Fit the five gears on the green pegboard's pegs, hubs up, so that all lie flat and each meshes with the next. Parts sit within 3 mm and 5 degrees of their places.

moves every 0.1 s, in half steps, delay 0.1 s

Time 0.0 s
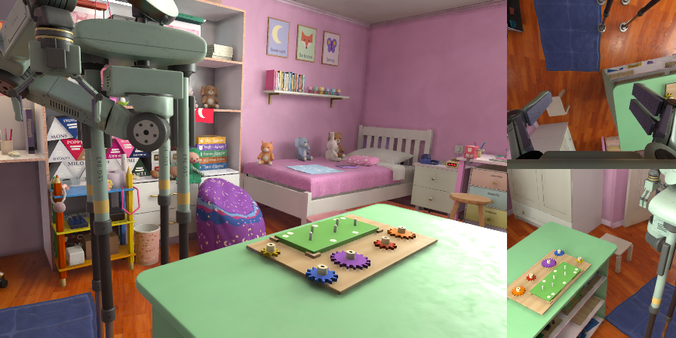C511 R406513424500600500587500550120e346488481

hold
B501503500
B505510500
B509520500
B512528500
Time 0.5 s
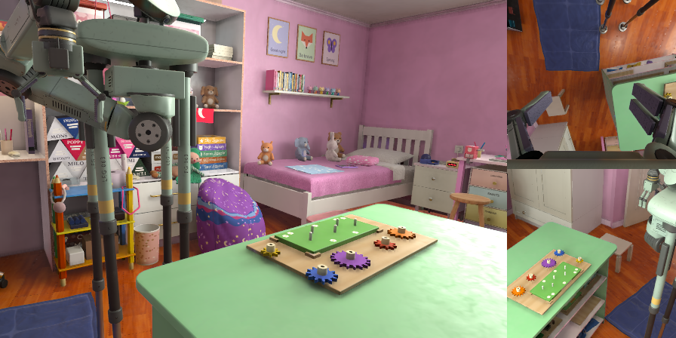C511 R410513424501600500587500549120e350488481

B514532499
B515533499
B514531500
B511525500
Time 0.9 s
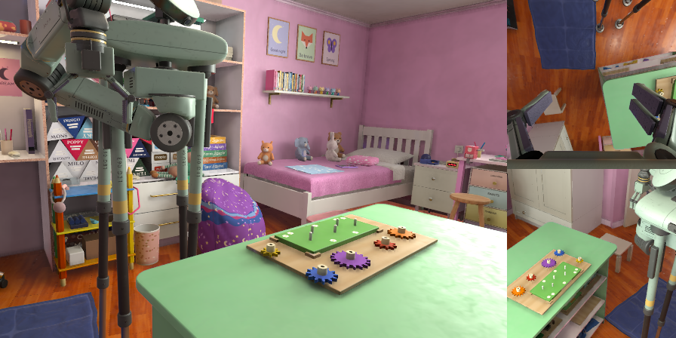C511 R426513426500600500587500549120e365488483

B507517500
hold
hold
hold
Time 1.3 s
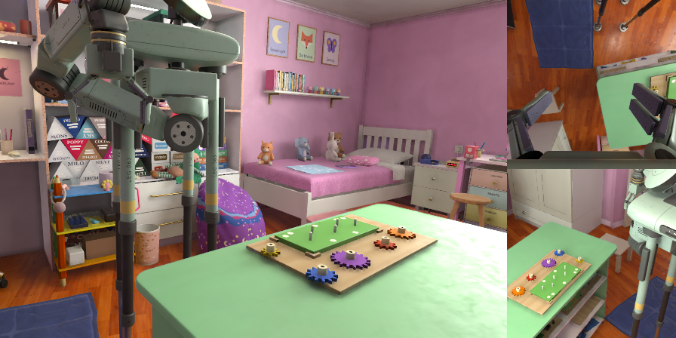C511 R430513426500600500587500549120e370488484

R516508498500500500460 B500501500
R538518494500500500460
R561530491500500500460
R577540489500500500460e522482453
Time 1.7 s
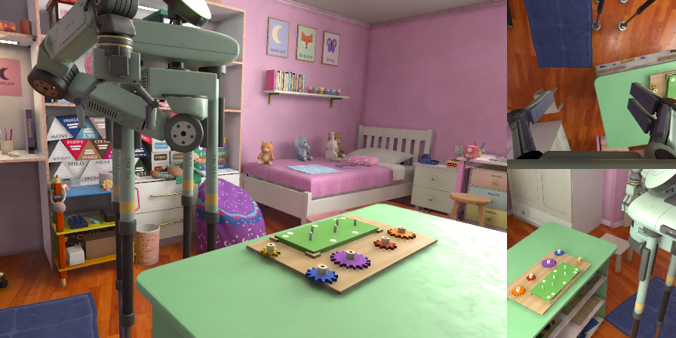C511 R436516426500600500587500549113e371487481

R587546487500500500460e528490433
R597550486500500500460e532510410
R597550484499500498460e539510412
R595548484499500498460
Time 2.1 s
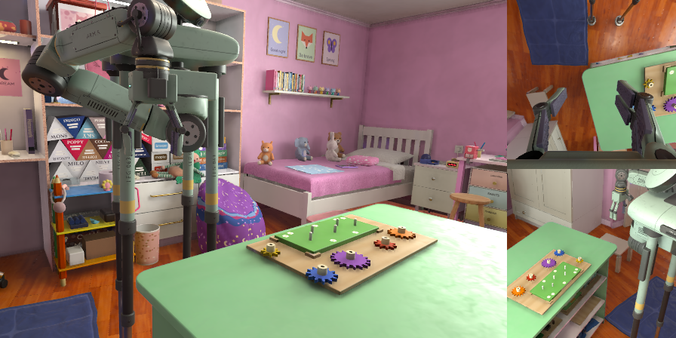C511 R458528422500600500587500549073e380486461

R596546486499500498463
R597550486e559522408
R597550484e564526411
R597548486
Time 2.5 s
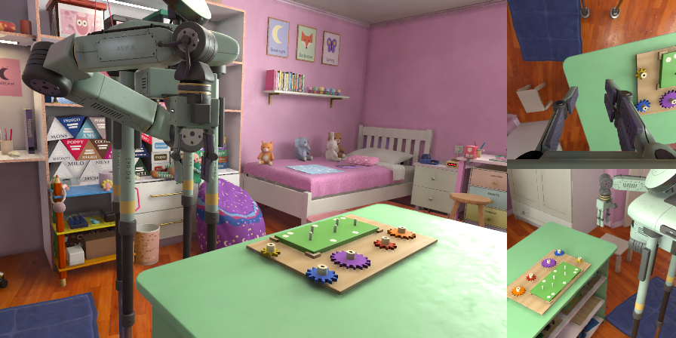C511 R479539419500600501587500549037e393488443

R596546486e575526423
R597548486e581544421
R595550484
R597550486
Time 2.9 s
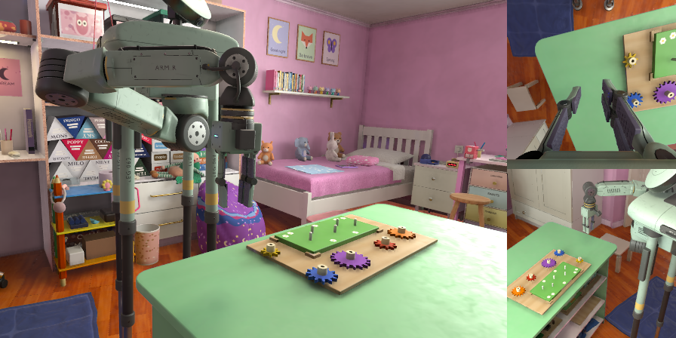C511 R500549416500600501587500549036e411494427

R597550486
R599550483
R595550484e590518467
R596550486e592520473
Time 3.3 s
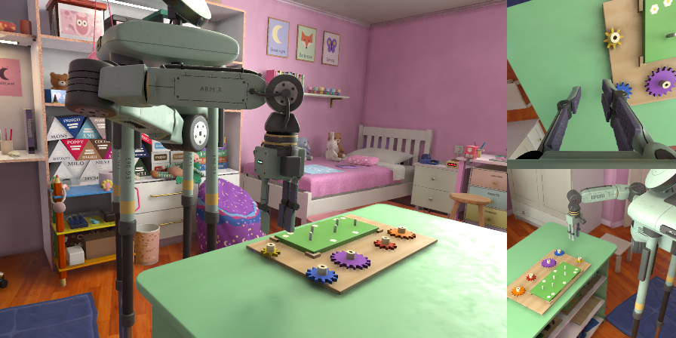C511 R522560413500600501587500549036e432498418

R593552485e590528478
R587556486e583534483
R572558487e570536488
R550554491e551530493
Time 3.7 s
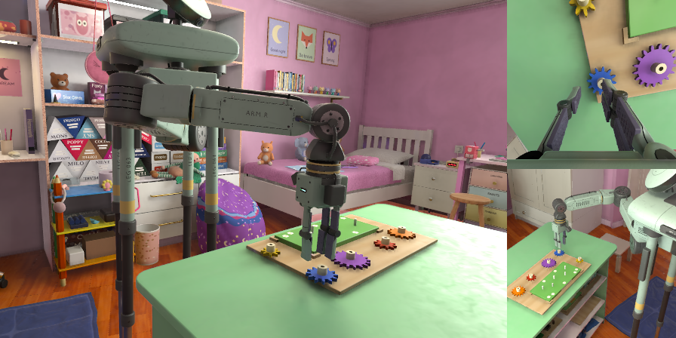C511 R540572410500600501587500549036e450504414

R530544495
R514528497
R504514499
R499506498
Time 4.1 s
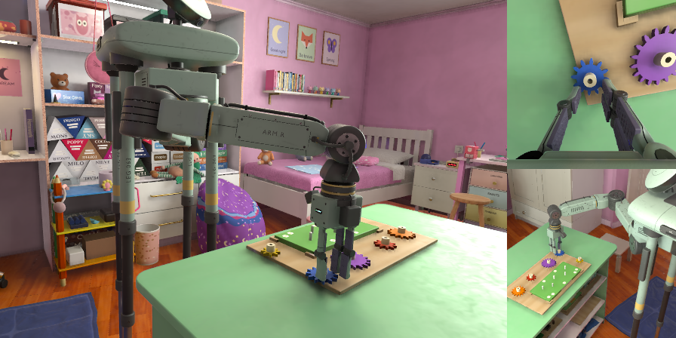C511 R544579410500600500587500549036e454508413

hold
hold
hold
R493500509
R486500520500500500490
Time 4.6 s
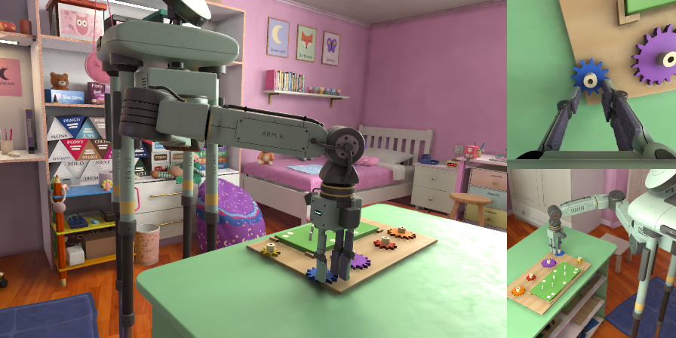C511 R544579410500600500587500549036e453508413

R485500523
R488500518
R491500510501500502500
hold
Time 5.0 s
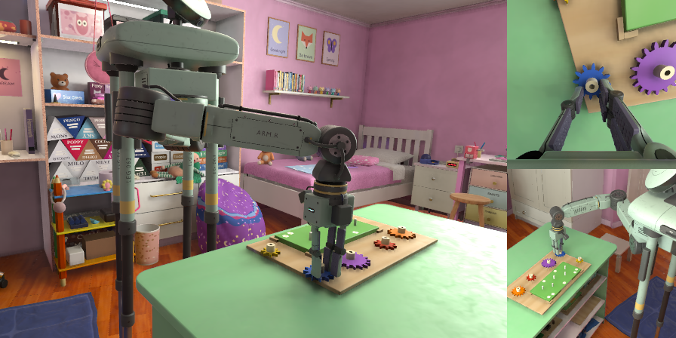C511 R541579414500600500587500549026e451508413

hold
R502500499500500500490
hold
R500500500
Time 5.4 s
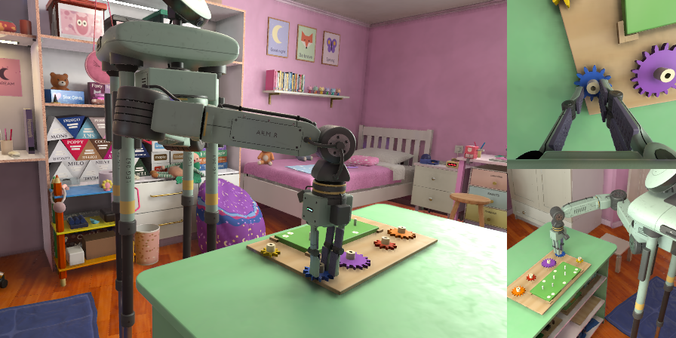C511 R541579414500600500587500549023e451508413

hold
hold
hold
R500500500500500500495
hold
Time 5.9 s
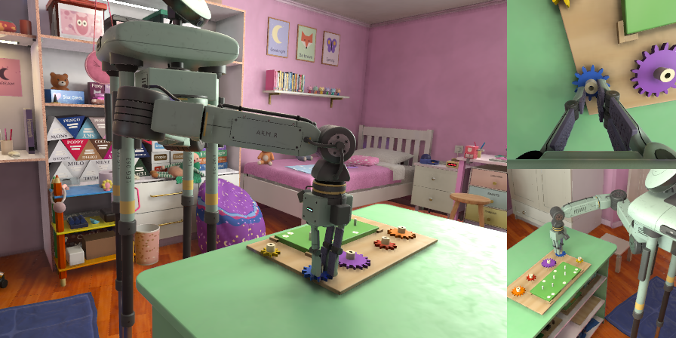C511 R541579414500600500587500549019e451508413

hold
hold
hold
R500484500
R501464502e501478504
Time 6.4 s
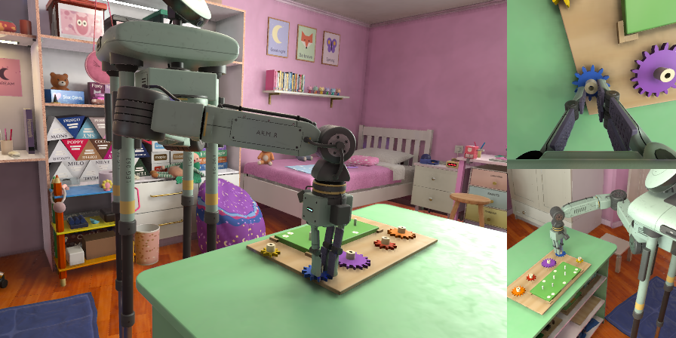C511 R541578414500600500587500549019e451508413

R500442511e498462507
R499432524
R500446554
R502474581
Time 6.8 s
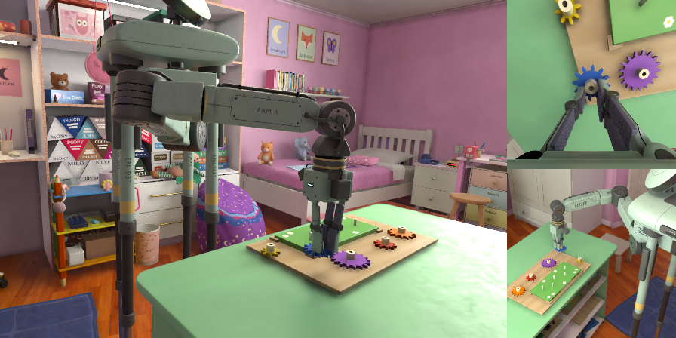C511 R541565420500600500587500549019e450500415

R503490595e515482505
R502498600e519480505
R499502597
R500504594
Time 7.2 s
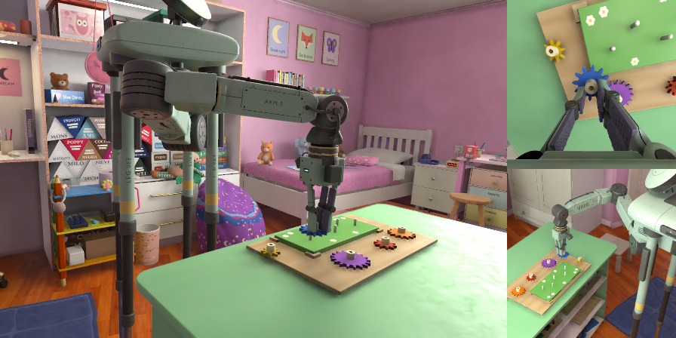C511 R541564441500600499587500549019e455496416

R502506581
R502508561
R501512540
R501514523e509498501
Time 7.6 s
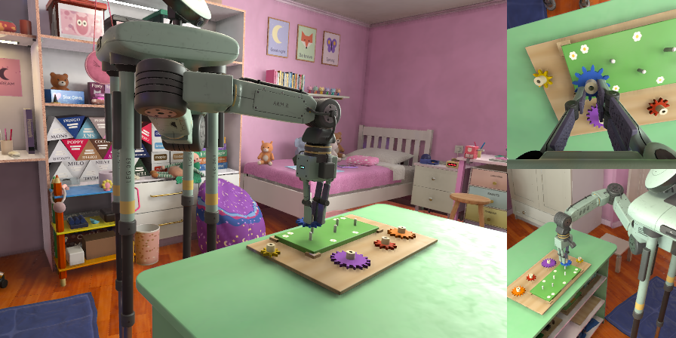C511 R541566455500600500587500549019e460496416

R499510509
hold
R500500500
hold
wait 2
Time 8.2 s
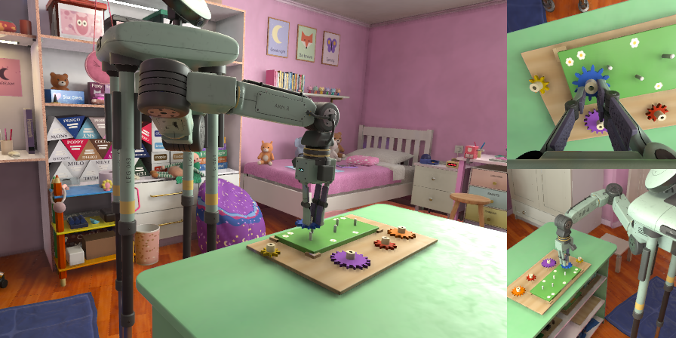C511 R541568457500600500587500549019e461496416

R505504490
R508510482499500498500
R507512484
R505510490
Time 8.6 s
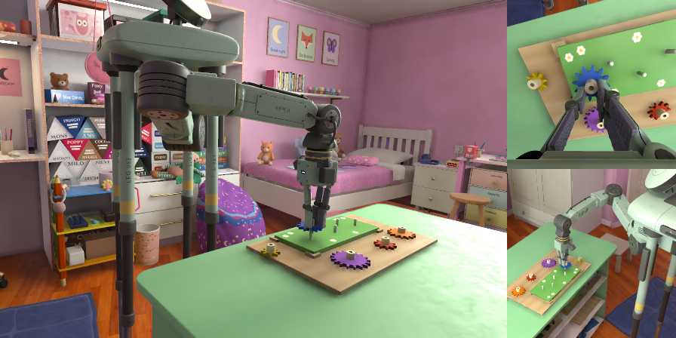C511 R542569454500600500587500549019e461497416

R502512495
R501514497
R500520500
R501522502
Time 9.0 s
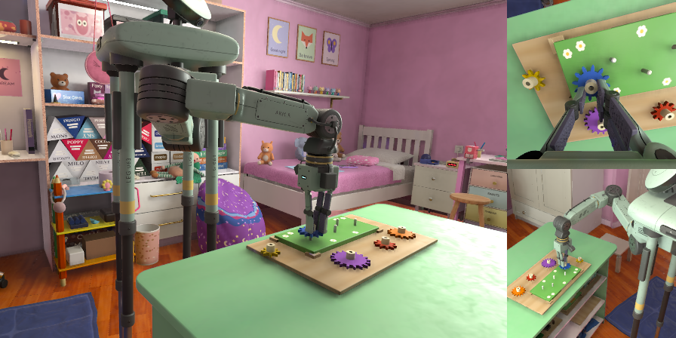C511 R543573453500600500587500549019e461499415

R501518502
R500514500
hold
hold
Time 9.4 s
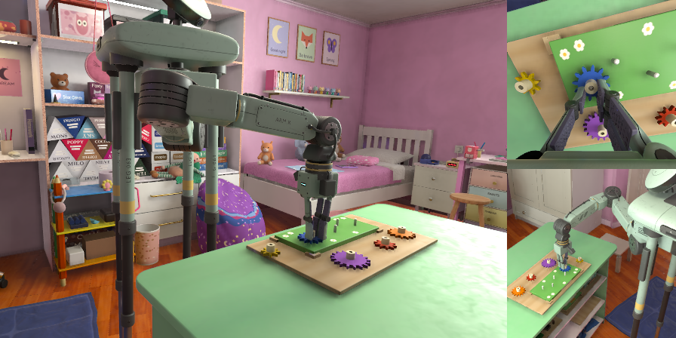C511 R543576453501600500587500549019e461501415

hold
hold
R500500500500500500510
R500500500500500500507
hold
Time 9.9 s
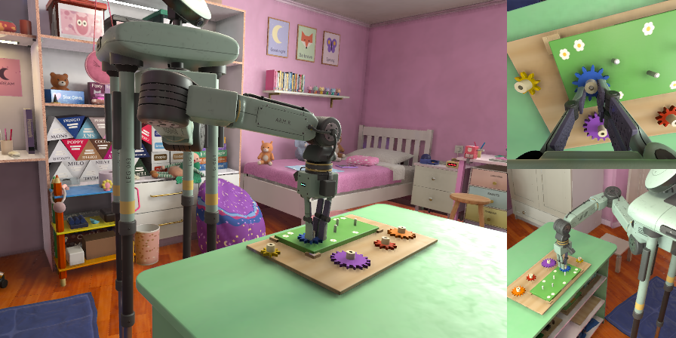C511 R543576453501600500587500549024e461501415

hold
hold
hold
R500484500500500500511
R504468500e502480506
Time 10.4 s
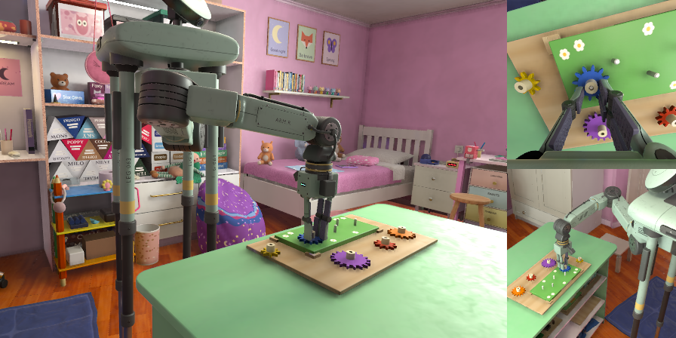C511 R543574453501600500587500549026e461501415

R529458504e525476510
R557458508e552482512
R580474512501502502500e575492516
R592492511
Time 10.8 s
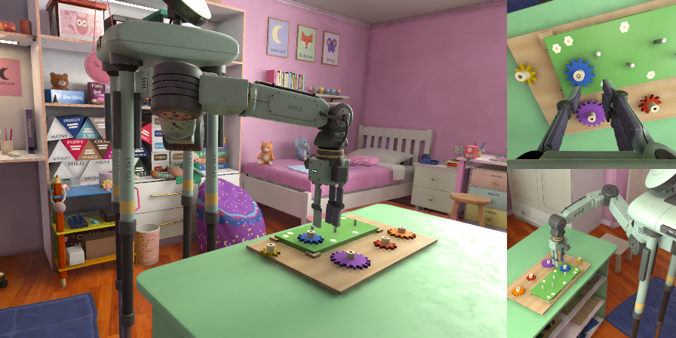C511 R553566455500600500587500549037e471497418

R601500512500502500500
R599502513
R598504513499502498500e584512534
R592506511e579510538
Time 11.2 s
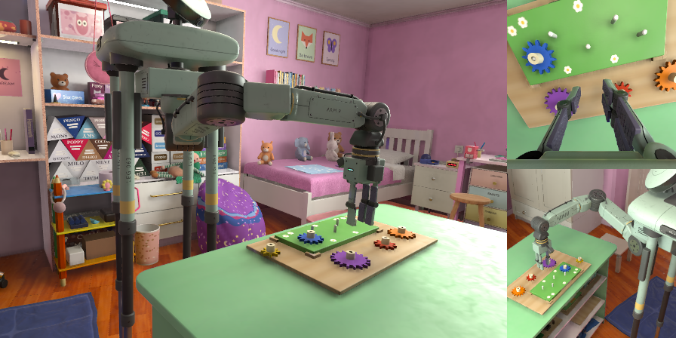C511 R575567458499600501588500547037e492500424

R579512510e568512536
R561518508
R538520504499502498500
R518520502
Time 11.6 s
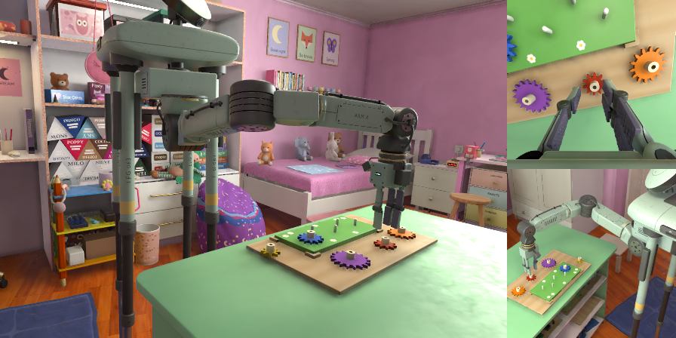C511 R589570460499600501588500547037e504503431

R506514500
hold
hold
hold
hold
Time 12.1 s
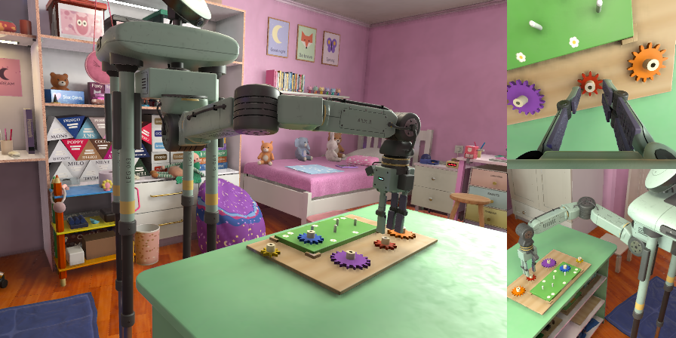C511 R590571460500600500589500546037e504504431

R497516499
R495532498500500500489
R496536500
R498526501
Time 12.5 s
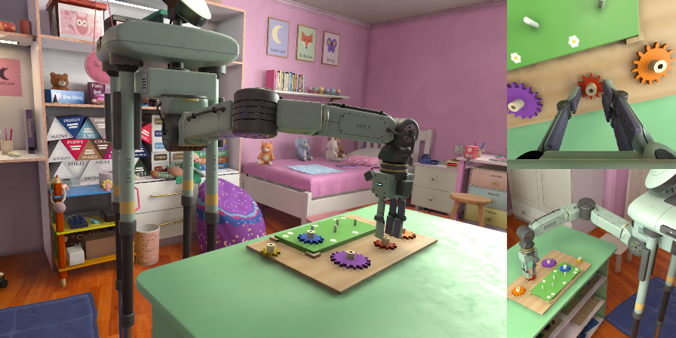C511 R589577459500600500589500546032e504507430

R500514500
hold
hold
R500500500500500500489
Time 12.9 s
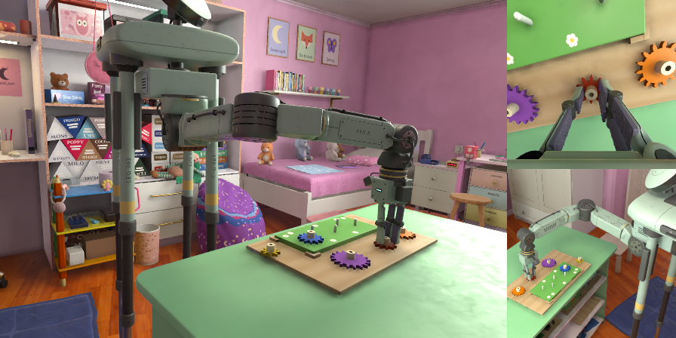C511 R589578459500600500589500546026e504508430

hold
hold
hold
hold
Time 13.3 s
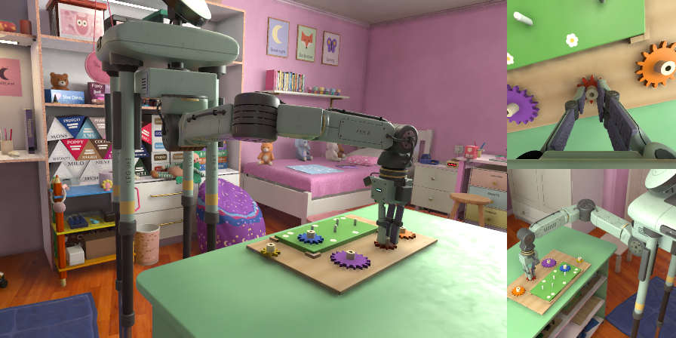C511 R589578459500600500589500546018e504508430

R500500500500500500495
hold
hold
R500482500
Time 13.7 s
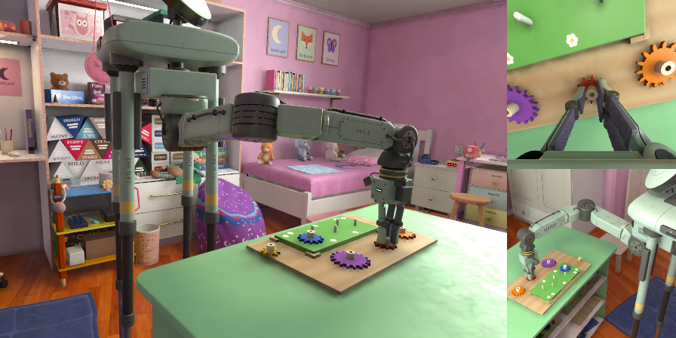C511 R589578459500600500589500546018e504508430

R498462501500498500500e494472502
R486438501498496501500
R470430505498496501500
R441450514500496500500
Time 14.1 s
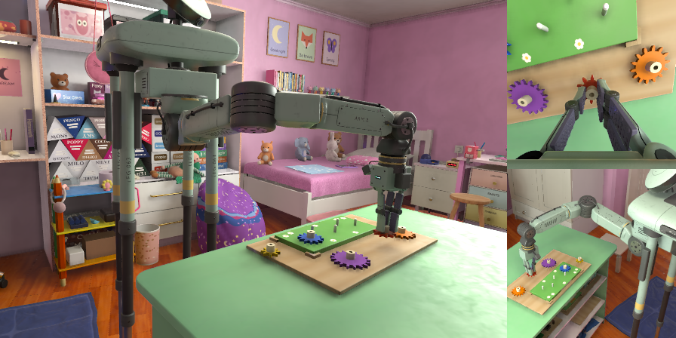C511 R586567460500600499588500548018e501501429

R415478518501496502500e435472470
R398492520501496502500
R397498523501496502500
R399502522501496502500
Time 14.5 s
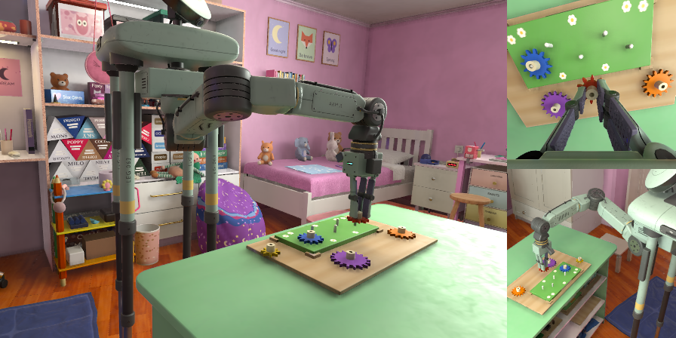C511 R565564464501600499586500551018e485496423

R405504520503496501500e429488478
R417506517503496501500
R431510516501496502500
R455514511
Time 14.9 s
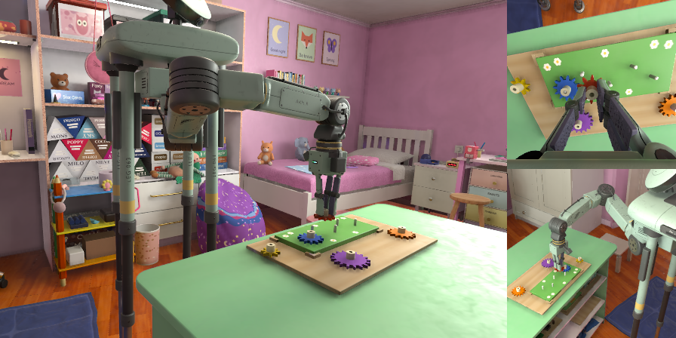C511 R547565468501600499584500554018e472494419

R476514505
R490510502
hold
hold
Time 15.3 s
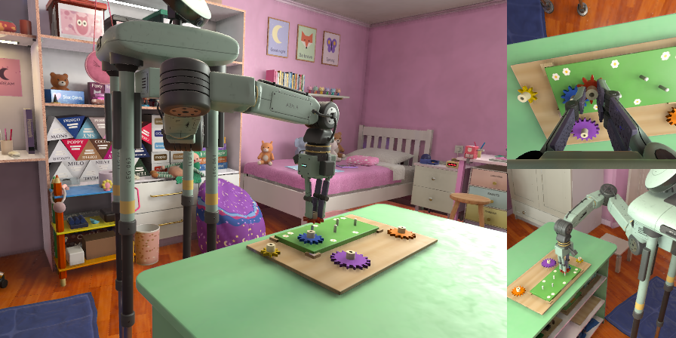C511 R544567469500600500584500554018e470495418

R500500500
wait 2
R500510500500498500500
R498518501
R498520501
R500516500
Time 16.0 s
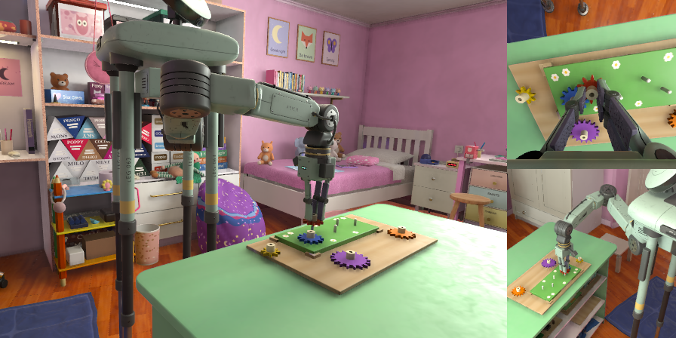C511 R544569469500600500584500555018e470497418

R502520499
R500526500
R500522500
R500514500e499502498
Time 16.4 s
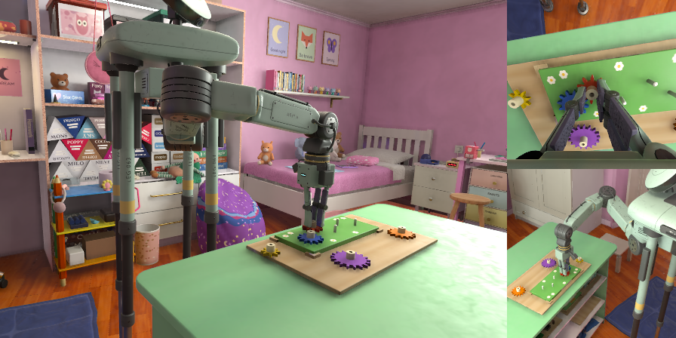C511 R544574469500600500584500555018e471499417

R500508500e500498500
Re500500500
hold
hold
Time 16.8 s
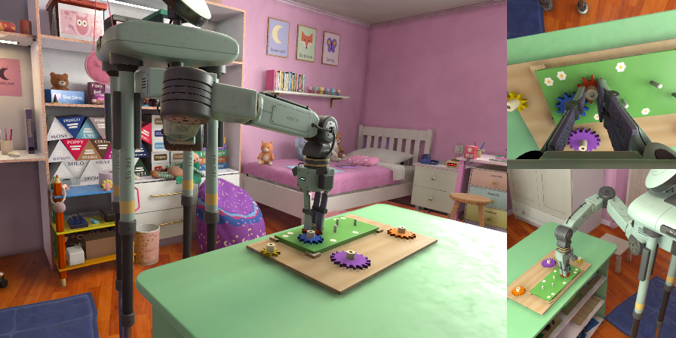C511 R544575469500600500584500555018e471499417

R500502500500500500510
R500502500500500500507
hold
hold
